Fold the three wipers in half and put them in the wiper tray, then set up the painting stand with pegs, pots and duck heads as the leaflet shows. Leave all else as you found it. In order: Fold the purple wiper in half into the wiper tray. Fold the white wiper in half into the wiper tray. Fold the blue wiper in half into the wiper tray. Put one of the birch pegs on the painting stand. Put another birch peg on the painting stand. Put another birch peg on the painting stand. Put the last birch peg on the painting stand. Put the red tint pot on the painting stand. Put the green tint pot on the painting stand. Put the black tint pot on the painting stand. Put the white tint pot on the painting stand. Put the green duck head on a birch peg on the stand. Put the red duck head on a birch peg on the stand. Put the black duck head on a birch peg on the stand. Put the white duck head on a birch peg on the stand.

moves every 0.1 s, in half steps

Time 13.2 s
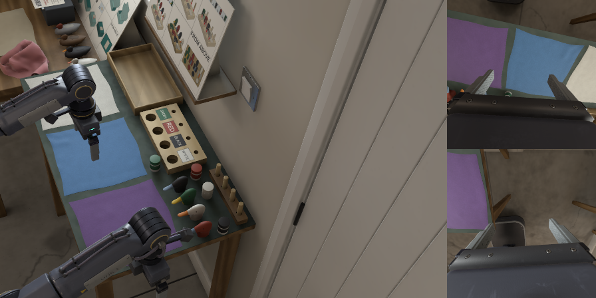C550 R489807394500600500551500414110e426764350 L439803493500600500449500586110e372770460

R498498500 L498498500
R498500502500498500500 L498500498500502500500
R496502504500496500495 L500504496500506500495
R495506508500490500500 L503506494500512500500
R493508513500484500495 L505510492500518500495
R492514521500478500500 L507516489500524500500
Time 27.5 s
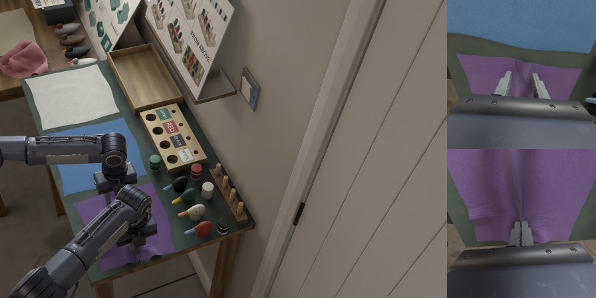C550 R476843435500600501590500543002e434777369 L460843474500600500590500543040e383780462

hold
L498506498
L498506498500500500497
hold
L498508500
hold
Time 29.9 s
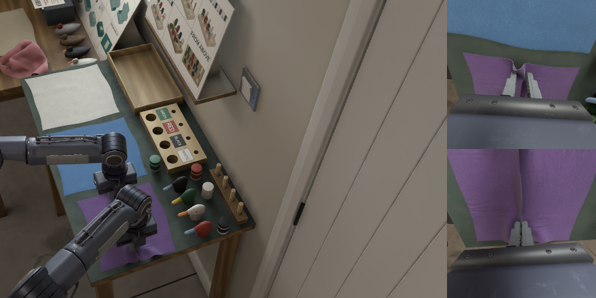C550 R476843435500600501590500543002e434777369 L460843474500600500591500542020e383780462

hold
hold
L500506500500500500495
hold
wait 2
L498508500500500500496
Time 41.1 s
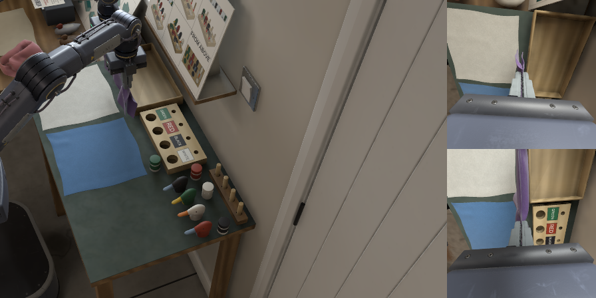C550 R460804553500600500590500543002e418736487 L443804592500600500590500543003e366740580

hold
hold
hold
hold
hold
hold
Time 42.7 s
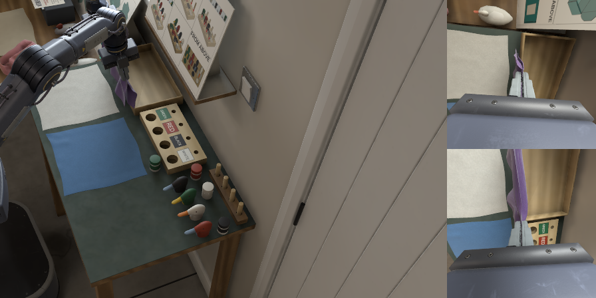C550 R457809568516598508589483542002e414737494 L439809607516598508589482542003e355735586

R507516531508500485500 L505516529509500487500
R515518526510500485500 L513518526512500485500
R524522523512500485500 L524520521514498485500
R528522519512498483500 L528522517514498485500
R533524516512498483500 L533524516514498485500
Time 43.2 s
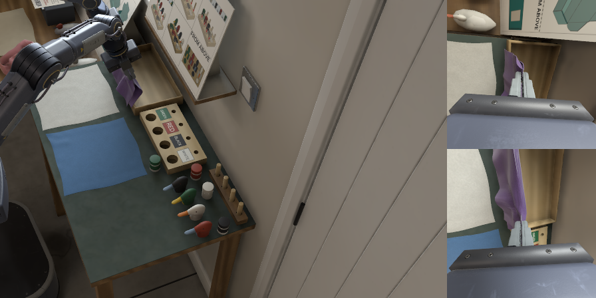C550 R462815575529594516585467540002e413738497 L444815613528594518585467540003e354735587

R536524516512498485500 L534524516516498486500
R536524516511498487500 L534524516515496488500
R537524514511498487500 L535524514515496490500
R535524514511498489500 L533522514515494492500
R535526514511498491500 L533524514517494494500
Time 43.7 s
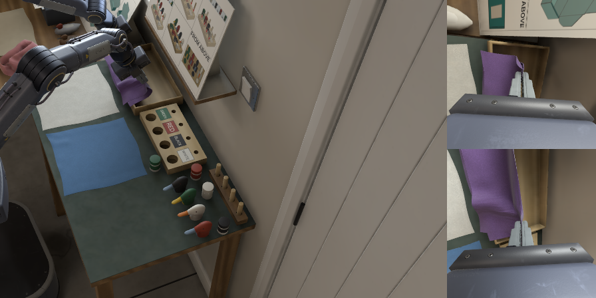C550 R472822579538589526580454538002e415741499 L454822618536588531580454538003e361738584

R533526516513496491500 L533524514517494494500
R533524514513496491500 L533526516517494496500
R533524514511496493500 L533524514515494496500
R533524514509496495500 L533526514513494495500
R531526513507498495500 L531526515513494495500
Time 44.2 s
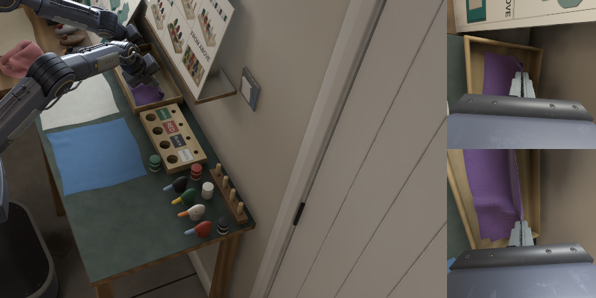C550 R481829583542584535576446536002e420748500 L463829622537582544576446536003e372745578

R531528513507498495500 L529528513510494497500
R529528513506498497500 L529526513508496497500
R529528513506498497500 L527528513506496499500
R525526511 L523526511504498498500
R521522508 L519522510504498498500
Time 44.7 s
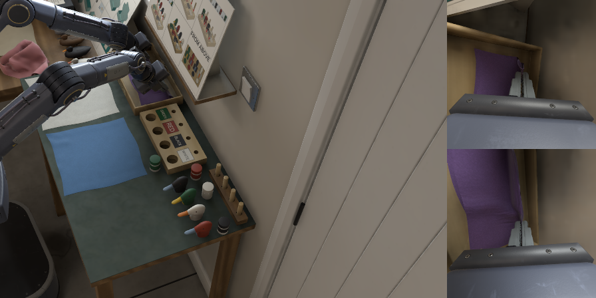C550 R489837587544581539575443535002e424757503 L470836625536578550574443535003e380755576

R513514505 L513514507
R508508503 L508510503
R502504500
hold
hold
hold
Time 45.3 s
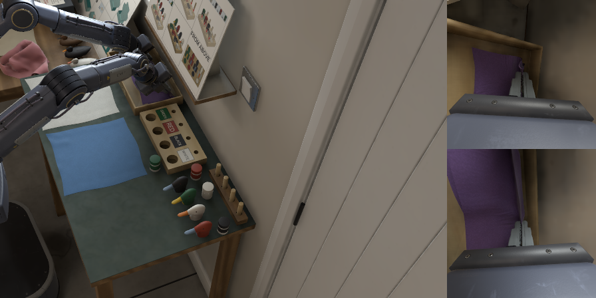C550 R490838588544581539574443535002e425760504 L472838626537578551574442535003e382759576

R498496498500500498510 L498498500500500500506
R498496498500500498507 L498496500
R500494500 L500494500
R500492500500500500518 L502490500500500500512
R502488500 L502488500
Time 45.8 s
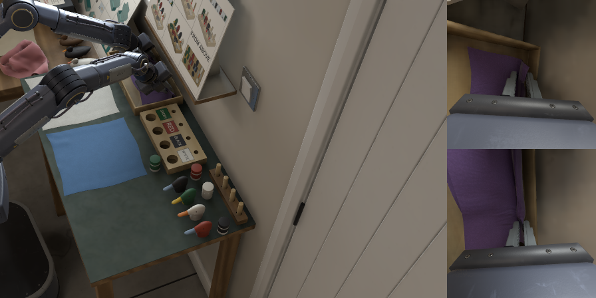C550 R491838588544581539574443535008e425760504 L472837626536578551574443535020e382759576

R502482500 L500486500
R502480500 L504480500
R502478500 L506476501
R502476500 L506476501
R502476500 L504476502
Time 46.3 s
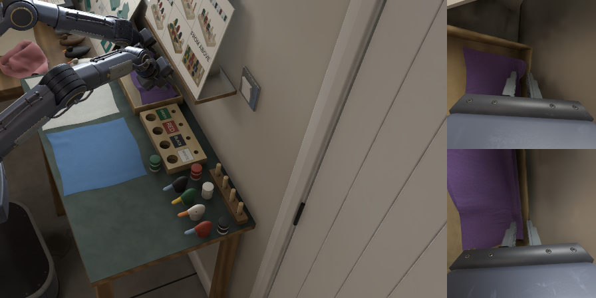C550 R492832589544581539574443535020e425759503 L474833627536578551574443535020e382758576

R502478500 L504478502
R500484500 L502484502
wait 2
L498498498
hold
R498498498
R494494495 L492494495
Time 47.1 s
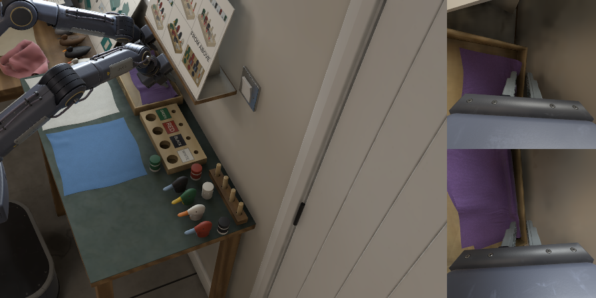C550 R492830589544581539574443535020e425758503 L474830627536578551574443535020e381758577

R487490493 L487490493500502500500
R475482487498500502500 L475482487498502502500
R466476484496502502500 L466476484496502504500
R456472479496502504500 L454472477492504503500
R446474476493502507500 L446472474489504505500
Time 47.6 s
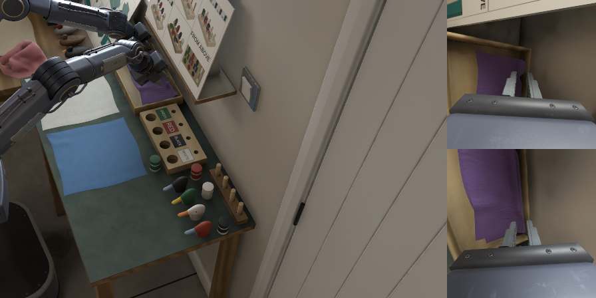C550 R485826586543582537575444535020e421750500 L467826624536580548576445535020e375749577

R441478473489502509500 L441476473487504507500
R437482473487502513507 L437482473485504510508
R433486471486504515500 L433488473483506512500
R433492471486504517511 L431492470480506514512
R427494470484502516500 L427494470478506516500
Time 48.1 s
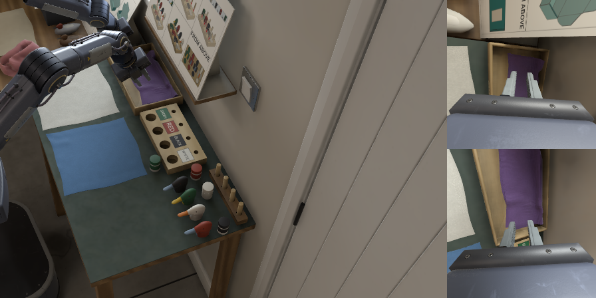C550 R469822578534590527582457538031e416741497 L451822617530589534582457538027e363738581

R427498470484502516505 L429496470478504516509
R425500468486502519500 L425500470480504516500
R423504468486502519500 L423504468482504516500
R421506465486502519500 L419506465482504516500
R421510465486502517508 L419510467484502516508
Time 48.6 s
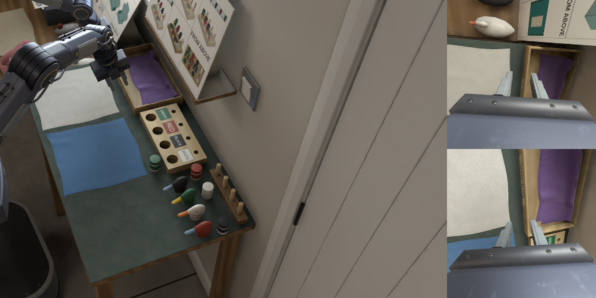C550 R450822571520597514588476542036e412735494 L432822609519597517588476541036e351732585

R416514463488502517500 L415514465484500516500
R417516465490500517500 L417516465486500515500
R419518465490500515500 L417520467488500515500
R427522468491500513506 L425522470489500513506
R435528473493500513500 L437526473491500511500
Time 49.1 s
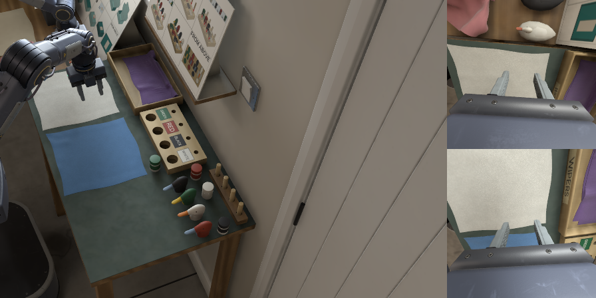C550 R429827562507600504590492542050e408731492 L410827601506600505590493542050e341727586

R448530476493500511500 L448530478493500509500
R464532482495500508500 L464532484495500508500
R477530489498500504500 L477530489495500506500
R489524493 L487522493
R494514495500500502500 L492514495
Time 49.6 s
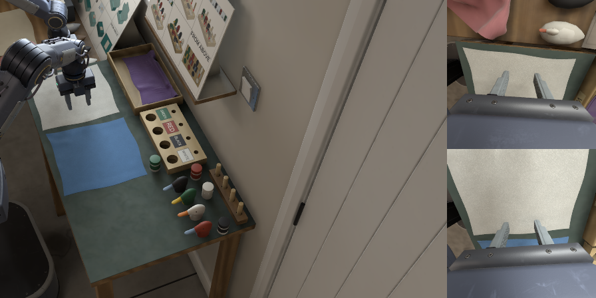C550 R420835558501600501590499543050e408732493 L402835597500600501591500542050e340728588

R496506498 L496506498
hold
hold
hold
R498502498 L498500498
R498506496 L498506498
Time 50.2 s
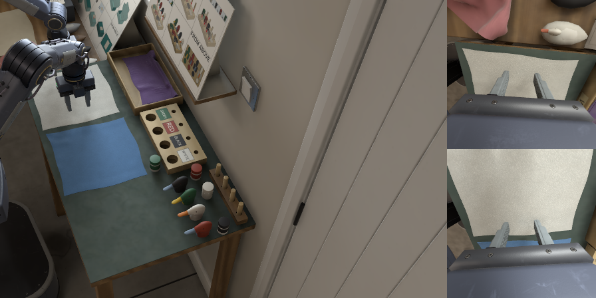C550 R420836558500600501590500543050e409733494 L401836597500600501591500542050e341728588

R496512496 L498512498
R496516498 L496518498500502500500
R494520497498500500500 L496520496
R494520497 L496520496
R494514497 L496514498
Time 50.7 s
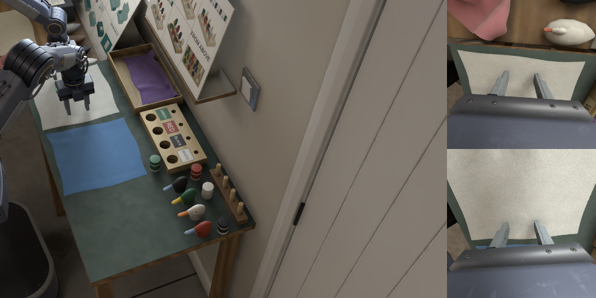C550 R419841558500600500590500543050e409735496 L401841597500600500591500542050e343730589

R496506498 L496508498
R498502498
hold
L500498498
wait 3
R500500498 L498500498
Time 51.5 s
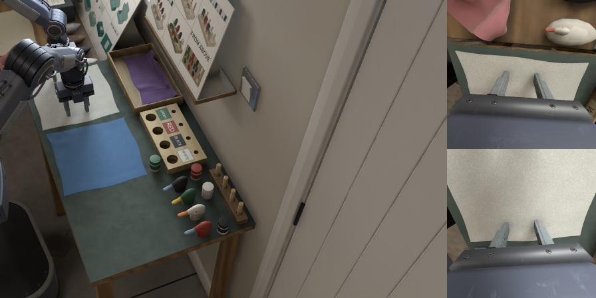C550 R418842558500600500590500543050e409735497 L401842597500600500591500542050e343730589

R500504498 L498502498
R500506498 L500506498
R498508498 L500506500
R498508498500500500497 L498506500500500500497
R498508498500500500496 L498508500
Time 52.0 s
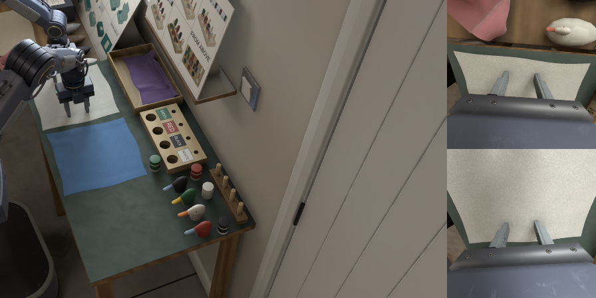C550 R419843558500600500590500543050e410736497 L401843597500600500591500542050e344731589

hold
L498506500
hold
hold
R500506498500500500496 L498504498500500500495
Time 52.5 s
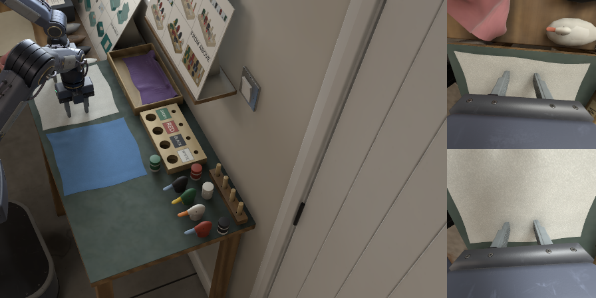C550 R418843558500600500590500543044e410736497 L401843597500600500591500542043e344731589

hold
L498506498
hold
R498504498500500500496 L498504498500500500496
hold
R498506498
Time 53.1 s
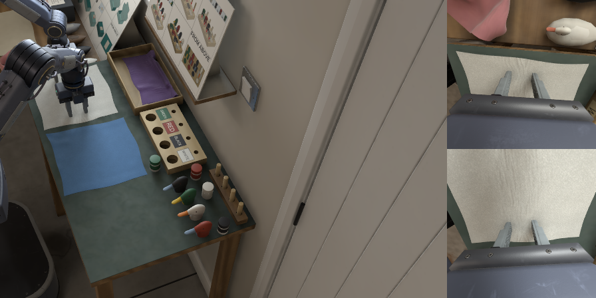C550 R418843558500600500591500542040e410736497 L401843597500600500591500542040e344731589

L498506500
R498506498500500500495 L498506500498500500496
hold
L498504498
L498506498
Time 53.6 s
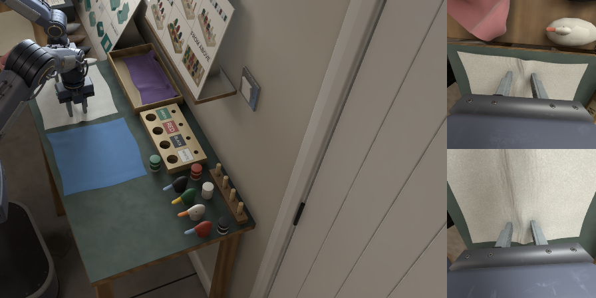C550 R418843558500600500591500542036e410736497 L401843597500600500591500542036e344731590

R500506498500500500496 L498506498500500500496
hold
hold
hold
R498506498500500500496 L498506498500500500495
hold
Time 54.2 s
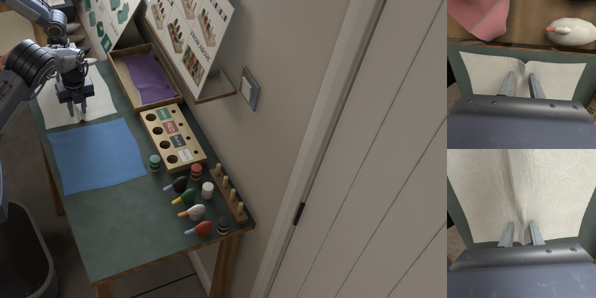C550 R418843558500600500591500542029e410736497 L401843597500600500591500542029e344731590

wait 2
R498508498500500500496 L498504498500500500496
hold
R498506498 L498506500
hold
R500506498500500500496 L498506498500500500496
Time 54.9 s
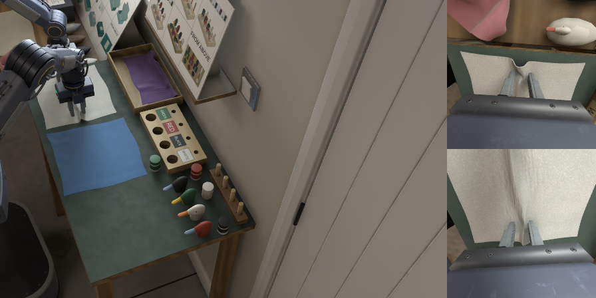C550 R418843558500600500591500542022e410736497 L401843597500600500591500542023e344731590

hold
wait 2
R498506498500500500496 L498506500500500500496
hold
hold
R498508496
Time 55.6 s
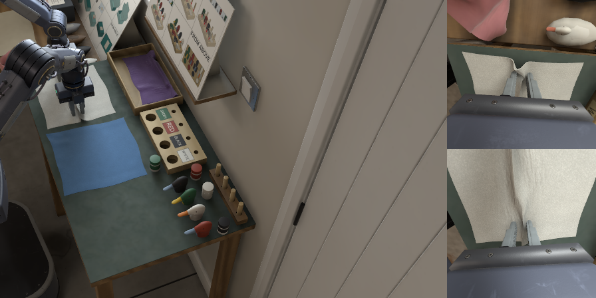C550 R418843558500600500591500542019e410736497 L401843597500600500591500542019e344731589

R498508496500500500496 L498506500500500500495
R500506496
R500506498
hold
R500506498498500500492 L498506500500500500492
R500508498498500500492 L498506500500500500492
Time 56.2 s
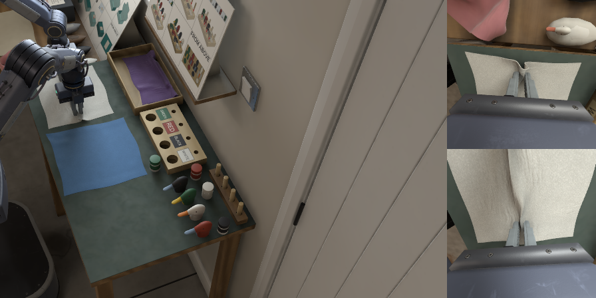C550 R419843558500600500591500542006e410736497 L401843597500600500591500541010e344731589

R498508496500500500495 L498506498500500500495
R498506496 L498506498500500500495
L498506498500500500495
hold
R496508496
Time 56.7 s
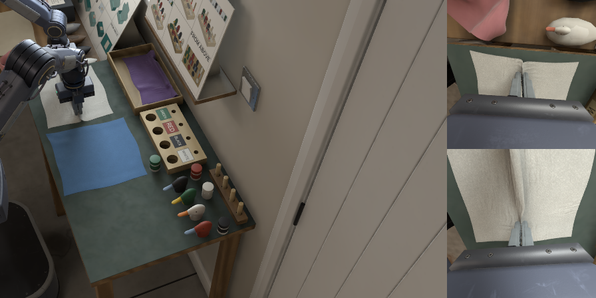C550 R419843558500600501591500542002e410736497 L401843597500600500591500541003e344731589

L498504500
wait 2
R498502496 L498498500
R498494496 L498492498
R498478496498500500500 L498476498500498502500
R496462496 L496460498
R498450498 L498448500
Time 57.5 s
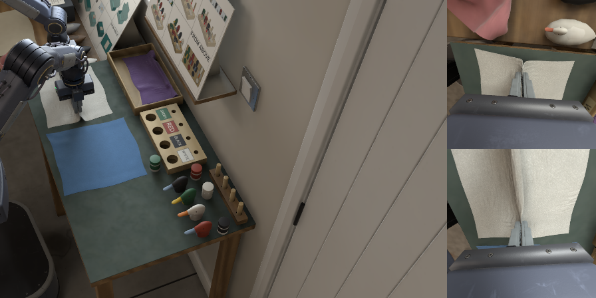C550 R419839558500600500591500542002e409734495 L401839597499600500591501542003e342729588

R500444500 L500444500
R502440500 L502442498
R502442498 L502442498
R504440500 L504440500
R504442502 L506442503
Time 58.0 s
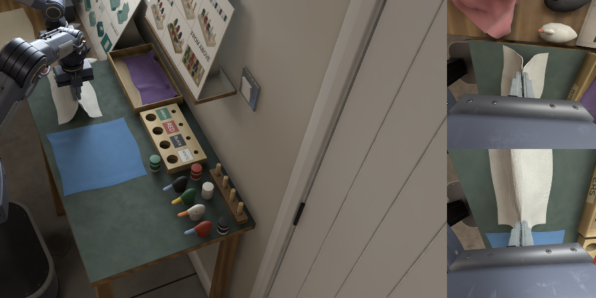C550 R419824558500600500591500542002e406729490 L401824597499600500591501542003e335724585

R510450503500498498500 L512448503500498498500
R520454504 L520454504
R531462509500500496500 L529462509502500498500
R543470513 L541470512502500496500
R551480516502500496500 L551480516502500496500
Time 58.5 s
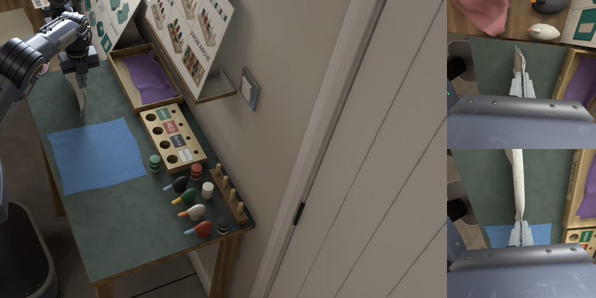C550 R425813560502600500590499543002e406728489 L408813599501600501590498543003e336724584

R558482518505500494500 L558484518503500494500
R562488519503500492500 L564488519503500492500
R566490521503500490500 L566490521505500490500
R566494523505500489500 L564494523505500490500
R564498521507500487500 L564496525507500489500
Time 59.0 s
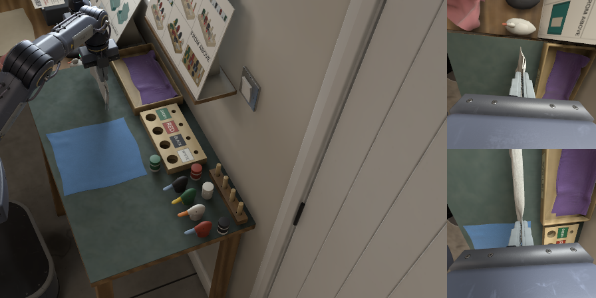C550 R442810566508600503590491543002e410733493 L424810605508600503590492543003e346729586

R562504523508500485500 L564502525508500485500
R560508525508500481500 L560510525508500481500
R556514524510500479500 L554516524510500479500
R550516522510500479500 L548518523510500479500
R546522519510500479500 L544520519510500479500
